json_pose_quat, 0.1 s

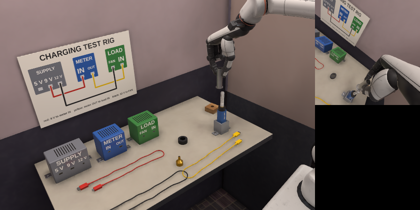R 502 -38 276, 1 1 -100, 100 -10 1, 5, tips 21 47 176, 22 83 178, 9 64 90, -14 60 80, -31 60 72. Camera -73 775 689, 66 -57 -48, -68 -73 -8
{"arm": {"position": [0.502, -0.038, 0.276], "rotation": [0.001, -0.740, -0.673, -0.006], "gripper": 0.005, "thumb": [0.021, 0.047, 0.176], "index": [0.022, 0.083, 0.178], "middle": [0.009, 0.064, 0.090], "ring": [-0.014, 0.060, 0.080], "little": [-0.031, 0.060, 0.072]}}

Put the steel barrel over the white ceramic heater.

{"arm": {"position": [0.500, -0.054, 0.265], "rotation": [-0.002, -0.741, -0.671, 0.000], "gripper": 0.000, "thumb": [0.023, 0.061, 0.172], "index": [0.024, 0.070, 0.173], "middle": [0.009, 0.064, 0.089], "ring": [-0.015, 0.060, 0.080], "little": [-0.030, 0.059, 0.072]}}
